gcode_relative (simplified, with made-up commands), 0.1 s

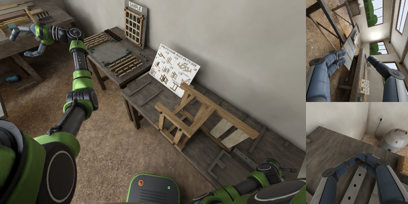R 276 -680 882, -12 -75 -66, -99 15 1, 3, tips 0 -11 145, 12 8 146, -12 11 147. L 565 688 1363, -54 80 -26, 14 39 91, 51, tips 0 35 145, 12 -34 146, -12 -34 147. Base. Head 8 55. Camera 105 11 1701, 57 8 -82, 14 -99 0

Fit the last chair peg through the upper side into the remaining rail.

T1 G91 G1 X20.9 Y7.6 Z7.1 A3.3 B-0.3 C2.5 S0.0
T1 M100 (thumb) 0.0 0.9 -0.6
T1 M100 (index) 0.0 -1.4 -0.6
T2 G91 G1 X0.0 Y0.0 Z0.0 A0.0 B0.0 C0.0 S51.9
